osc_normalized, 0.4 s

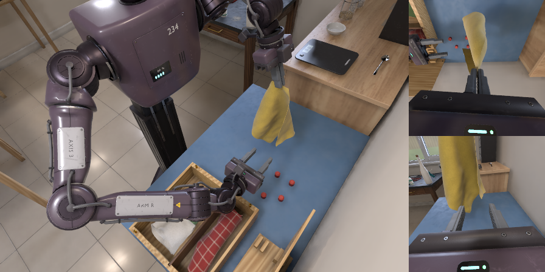R 427 73 204, -10 98 -18, 100 10 0, 49. L 368 207 391, 34 3 -94, 0 100 4, 2. Base. Camera 651 -292 901, -48 34 -80, 69 72 -10

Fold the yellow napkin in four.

[0.039, 0.211, -0.030, 0.005, -0.011, 0.000, 0.28, 0.000, 0.000, 0.000, 0.000, 0.000, 0.000, 0.93, 0.000, 0.000, 0.000]
